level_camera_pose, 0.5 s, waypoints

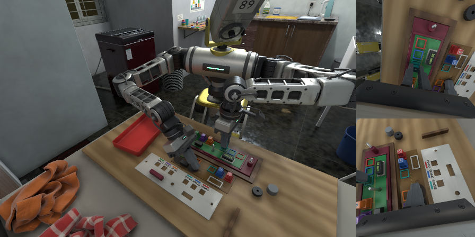R 44 473 374, 49 79 -37, -59 -2 -81, 0. L 154 441 445, 0 100 0, -60 0 -80, 13. Base. Camera 508, -2 60 80, 100 3 0
R511618343549579463441498419000 L539610361500600500440500420013 B500500500

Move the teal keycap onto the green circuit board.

R511623344547581465441499419000 L538613361500600500440500420008
